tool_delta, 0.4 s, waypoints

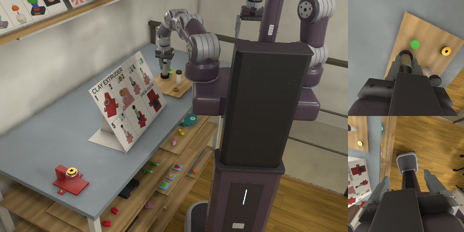R 347 519 1378, 0 100 0, 100 0 -5, 94. L -24 829 1665, 5 99 16, 96 0 -27, 32. Base. Camera 909, 2 57 82, 100 -3 0

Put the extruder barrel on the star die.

R499500500500500500500 L423531376501489489491 B500500500
